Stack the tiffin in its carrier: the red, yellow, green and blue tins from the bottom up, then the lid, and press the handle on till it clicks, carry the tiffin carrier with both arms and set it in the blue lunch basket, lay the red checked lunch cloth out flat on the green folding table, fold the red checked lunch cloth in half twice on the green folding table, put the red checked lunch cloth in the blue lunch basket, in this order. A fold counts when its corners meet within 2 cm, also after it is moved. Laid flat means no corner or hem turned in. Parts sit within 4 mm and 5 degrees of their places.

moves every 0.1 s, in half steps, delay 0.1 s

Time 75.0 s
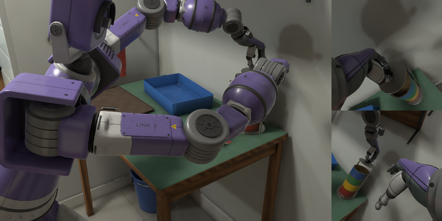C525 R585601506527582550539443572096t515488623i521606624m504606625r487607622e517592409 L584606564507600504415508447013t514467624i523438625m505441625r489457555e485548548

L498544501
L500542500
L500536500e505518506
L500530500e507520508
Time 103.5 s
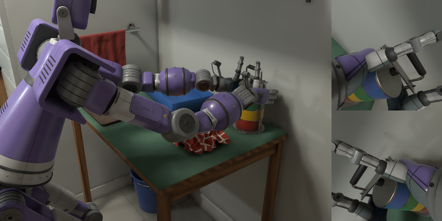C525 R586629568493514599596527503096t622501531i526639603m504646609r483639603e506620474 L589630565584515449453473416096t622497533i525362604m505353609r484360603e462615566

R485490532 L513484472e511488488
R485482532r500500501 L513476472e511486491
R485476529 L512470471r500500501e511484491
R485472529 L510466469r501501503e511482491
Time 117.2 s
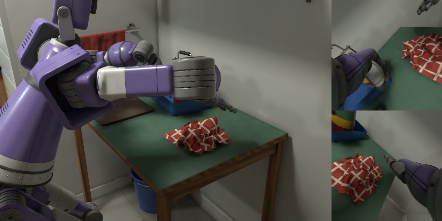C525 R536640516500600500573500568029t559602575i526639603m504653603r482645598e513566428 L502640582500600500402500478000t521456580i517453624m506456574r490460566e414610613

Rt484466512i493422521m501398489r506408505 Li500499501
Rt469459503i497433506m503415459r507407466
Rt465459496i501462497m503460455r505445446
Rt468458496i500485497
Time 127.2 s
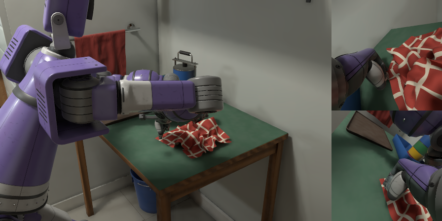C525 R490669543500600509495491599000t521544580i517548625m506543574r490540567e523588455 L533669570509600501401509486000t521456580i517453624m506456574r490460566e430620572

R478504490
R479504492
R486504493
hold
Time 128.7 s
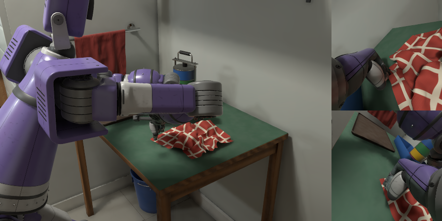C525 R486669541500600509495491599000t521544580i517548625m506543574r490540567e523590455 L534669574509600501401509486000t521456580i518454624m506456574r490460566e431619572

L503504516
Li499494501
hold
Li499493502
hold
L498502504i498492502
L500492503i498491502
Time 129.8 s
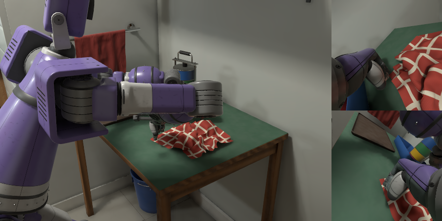C525 R486669541500600509495491599000t521544580i517547624m506543574r490540567e523590455 L534665574509600501401509486000t521456580i517450625m506456574r490460566e431618573

L498514489i500502500
L499522496
L500522500
L500516500
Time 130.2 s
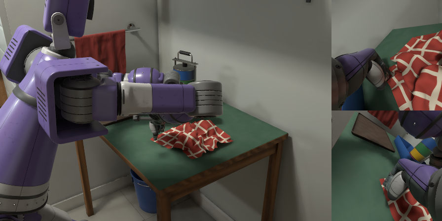C525 R486669541500600509495491599000t521544580i517547624m506543574r490540567e523590455 L534668572508600501401509486000t521456580i517453624m506456574r490460566e431619572

hold
L500504506
Ri500501500 L500504516i500498501
L499502523
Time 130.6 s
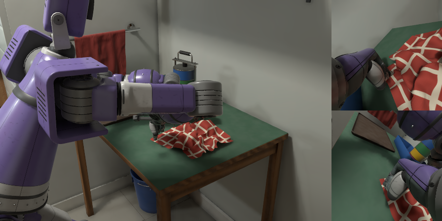C525 R486669541500600509495491599000t521544580i517548624m506543574r490540567e523590455 L534669573509600501401509486000t521456580i518454624m506456574r490460566e431619572

L498502525i499497501
L498504525i499497501
L501504526i499497501
L501504526
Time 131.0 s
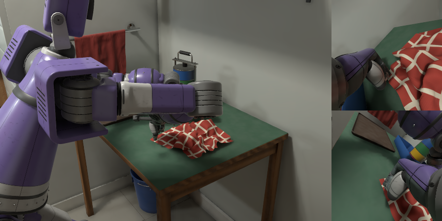C525 R486669541500600509495491599000t521544580i517547624m506543574r490540567e523590455 L534669577509600501401509486000t521456580i517453624m506456574r490460566e431618572

Ri499502500 L500504527i499496501
Ri499503500 L499504520
hold
Ri499504501 Li499495502
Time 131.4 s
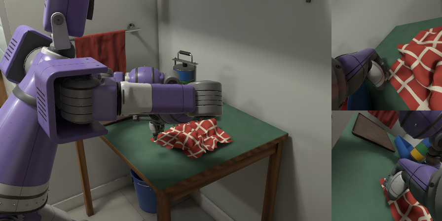C525 R486669541500600509495491599000t521544580i517547624m506543574r490540567e523590455 L534669581509600501401509486000t521456580i517453624m506456574r490460566e432618572

Ri499505501
Ri499505501
R499502498i499506501 Li499497501
R499488498i499506501 Li499496501
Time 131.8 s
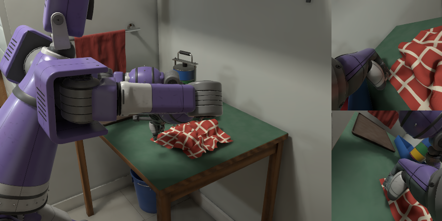C525 R486669541500600509495491599000t521544580i517547624m506543574r490540567e523590455 L534669581509600501401509486000t521456580i517452624m506456574r490460566e432618572

R499468498i499507501
R501446502i499503501e506452498
R504436499i500499500e506440495 Li499494502
R525448480500504500500e507448475
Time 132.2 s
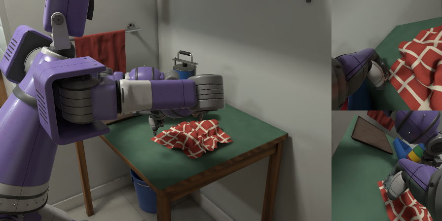C525 R486659541500600509495491599000t521544580i517550625m506543574r490540567e524582454 L534669581509600501401509486000t521456580i517453624m506456574r490460566e432618572

R550470456498510501500e512468441
R573486438498516501500e512480420
R582496430500518500500e509486410
R585500427500518500500e503486409
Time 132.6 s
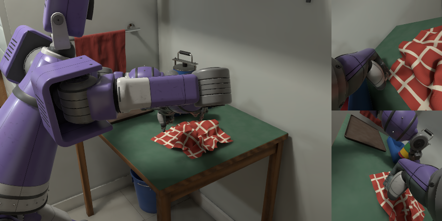C525 R499655530501600509504491600000t521544580i517548625m506543574r490540567e526577439 L534669581509600501401509486000t521456580i517452625m506456574r490460566e432618573

R588502425500520500500e497486412
R581504429500520500500e492494419
R576510435500518500500e490498429
R555532454498512501500
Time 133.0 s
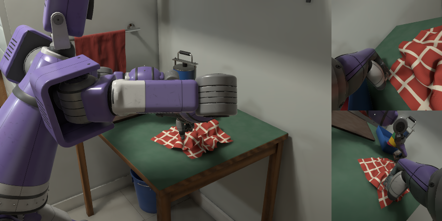C525 R516656515502600509518491598000t521544580i517548625m506543574r490540567e525576422 L534669581509600501401509486000t521456580i517452625m506456574r490460566e432617572

R530550476
R512554492 Li499496501
R504542499
R500534500
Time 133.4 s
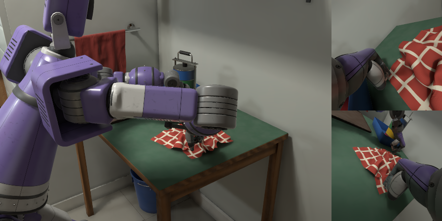C525 R520665512501600508520492598000t521544580i517548625m506543574r490540567e525582420 L534669581509600501401509486000t521456580i517452624m506456574r490460566e432617572

R498526501 Li499495502
R498516501 Li499494502
R500508500 Li499495501
R499504493 Li499496501
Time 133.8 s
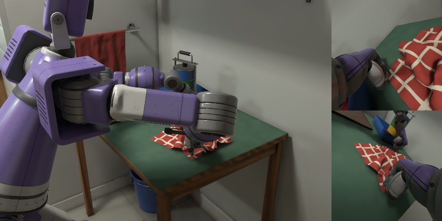C525 R520669512502600509520491598000t521544580i517548624m506543574r490540567e525584420 L534669581509600501401509486000t521456580i517452625m506456574r490460566e432617572

R498504486 Li499497501
R497504479
R497504476 Li500499501
R497504476i501497499 Li499497501
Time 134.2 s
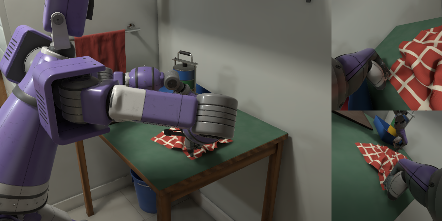C525 R520668509502600509520491598000t521544580i517550625m506543574r490540567e524585417 L534669581509600501401509486000t521456580i517452625m506456574r490460566e432617572

R496504477
R496504477i501496499 Li499497501
R494504476 Li499496501
R496504474
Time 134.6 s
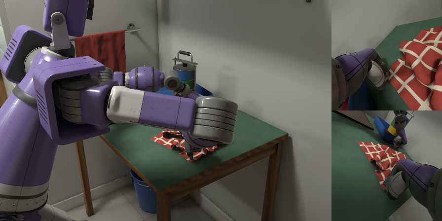C525 R519669504502600509520491598000t521544580i518548625m506543574r490540567e523585412 L534669581509600501401509486000t521456580i517452625m506456574r490460566e432617572

R496504477i500497499
R497504479
R496504477
R496504477 Li499495501
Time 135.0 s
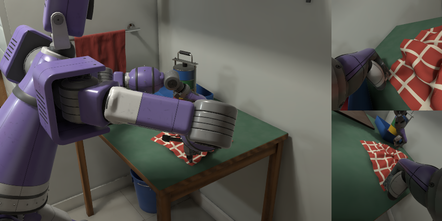C525 R518669500502600509520491598000t521544580i517547624m506543574r490540567e521585408 L534669581509600501401509486000t521456580i517453624m506456574r490460566e432618572

R496504477i500499499
R498504483
Li499494502
hold
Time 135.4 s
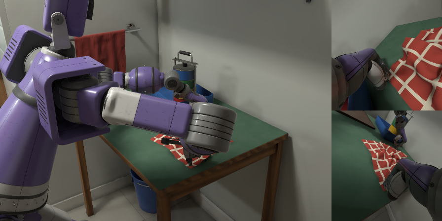C525 R518669497502600509520491598000t521544580i518546624m506543574r490540567e520585405 L534669581509600501401509486000t521456580i517453624m506456574r490460566e432618572

hold
hold
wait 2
R499484498i499501500
R500464500
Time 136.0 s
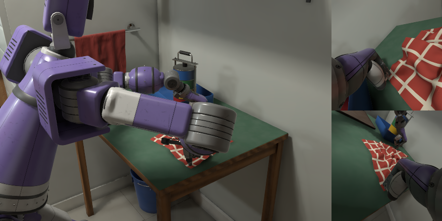C525 R517668496501600508520492598000t521544580i518545624m506543574r490540567e520584405 L534669581509600501401509486000t521456580i517452625m506456574r490460566e432617572

R503444503i500501501
R507438508500502500500e494476484
R525452526e504482507
R548472548500502500500i500502501e517482541
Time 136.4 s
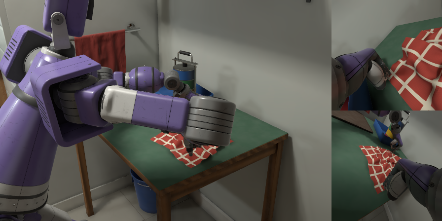C525 R519657498502600508521491597000t521544580i518546624m506543574r490540567e520579403 L534669581509600501401509486000t521456580i517452625m506456574r490460566e432618572

R568488568500504500500
R577496576500506500500 Li499496501
R580498579500506500500
R580498579500506500500
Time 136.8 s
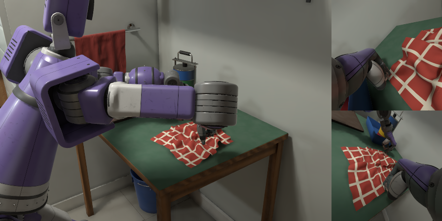C525 R534655513502600508524492597000t521544580i518548625m506543574r490540567e525575420 L534669581509600501401509486000t521456580i517452625m506456574r490460566e432618573

R581500580e511502589 Li499494501
R580502579502504499500
R576508574502506499500 Li498492502
R565518565 Li499497501
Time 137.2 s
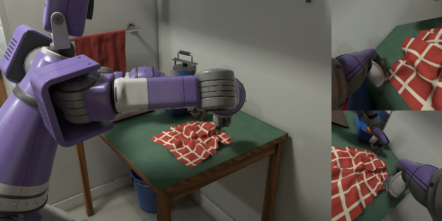C525 R550655530502600508527491596000t521544580i518548625m506543574r490540567e526577438 L534669581509600501401509486000t521456580i517451624m506456574r490460566e432617572

R544538541500504500500 Li499498501
R522556518 Li500499500
R508554503 Li500501500
R500542500 Li500501500
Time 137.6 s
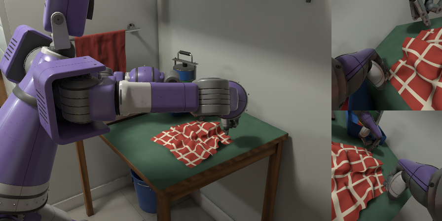C525 R556664535502600508529492595000t521544580i518548625m506543574r490540567e525587446 L534669581509600501401509486000t521456580i517451624m506456574r490460566e432617572

R500528500 Li500503499
R502526499 L498504501i500499500
Re499502508 Li500501500
R502508499
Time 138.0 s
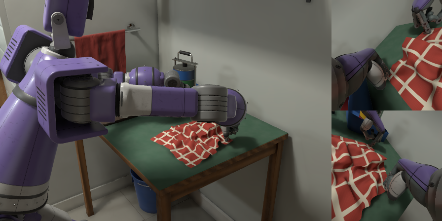C525 R556669535502600509529491595000t521544580i518547624m506543574r490540567e524589447 L534669581509600501401509486000t521456580i517452624m506456574r490460566e432617572

R506506495i499501500 Li500502499
R514506488 Li501506498
R518506484
R520506483i500499500 Li501506498
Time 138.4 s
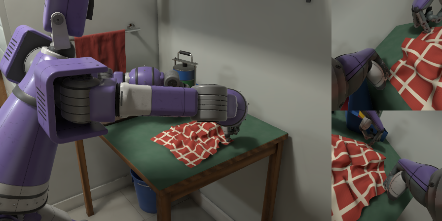C525 R558669534502600509529491595000t521544580i517547624m506543574r490540567e524590446 L534669581509600501401509486000t521456580i518454624m506456574r490460566e432617572

R520506483i499500500 Li501507497
R521506481i500499500 Li501505497
R520506483i499501500
R520506483i499502501 Li500501499
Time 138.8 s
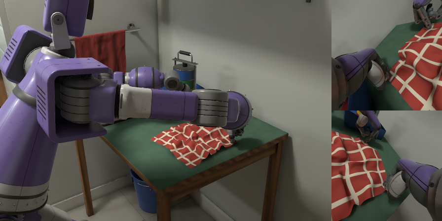C525 R562669531502600509529491595000t521544580i517546624m506543574r490540567e524592444 L534669581508600501401508486000t521456580i519461620m506456574r490460566e432618572

R520506483 Li499494503
R520506483i499503501 Li498492504
R520506483 Li499492504
R521508484 Li499493503
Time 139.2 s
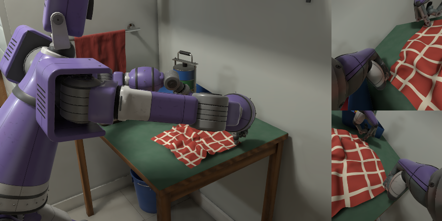C525 R565669529502600509529491595000t521544580i517548625m506543574r490540567e524594443 L534669581509600501401509486000t521456580i518456623m506456574r490460566e432618572

hold
R506508492 Li499495502
R503508495 Li499495502
Li499494502
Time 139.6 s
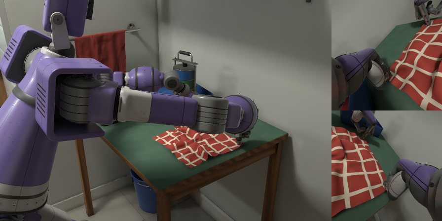C525 R567669528502600509529491595000t521544580i517549625m506543574r490540567e524595443 L534669581509600501401509486000t521456580i518454624m506456574r490460566e432617572

Li499494502
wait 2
Li498494502
Ri499500500
L501494502
Ri500499500 L501476502
L502456499i500499500
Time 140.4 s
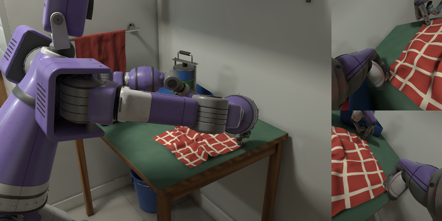C525 R567669528502600509529491595000t521544580i517548625m506543574r490540567e524595443 L534668581508600501401509486000t521456580i517449625m506456574r490460566e431617573

L500440497i500502499e496474520
L487442488i500503499
L458460468i500499500
L432482448i500498501
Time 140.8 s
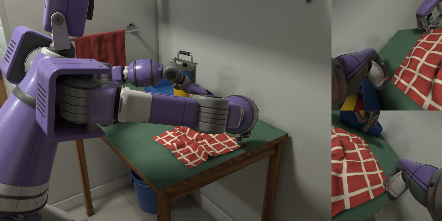C525 R567669528502600509529491595000t521544580i517548625m506543574r490540567e524595443 L532657579509600501401509486000t521456580i517454624m506456574r490460566e427614577

L419494435i500498501
L414500429
L412500428
L412502428e436508511
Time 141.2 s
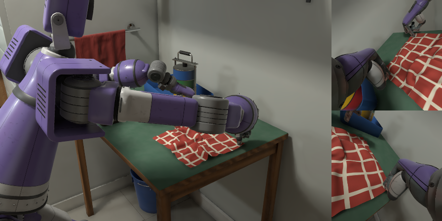C525 R567669528502600509529491595000t521544580i517548625m506543574r490540567e524595443 L515655566509600502401509486000t521456580i517452625m506456574r490460566e413618581

L408502426
L411504429
L416510432
L434524443
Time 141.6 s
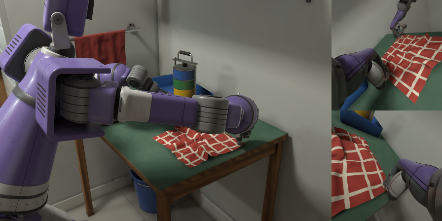C525 R567669528502600509529491595000t521544580i517548625m506543574r490540567e524595443 L497655551509600501401509486000t521456580i517452625m506456574r490460566e401620582

L460544466
L484554485
L496548495
L502536499
